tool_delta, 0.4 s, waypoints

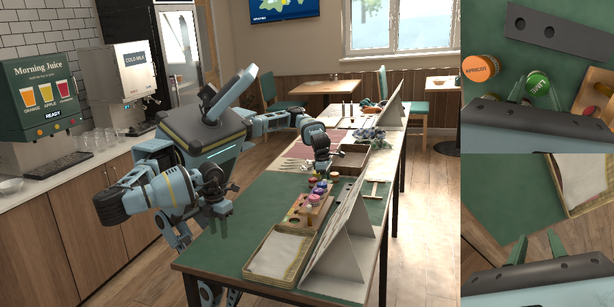R -113 636 1047, -1 100 0, 75 1 -66, 41. L 364 736 1535, 11 99 -6, -47 0 -88, 41. Base. Camera 769, -4 33 94, 99 12 0

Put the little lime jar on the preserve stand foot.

L500506461500500500494 B500500500
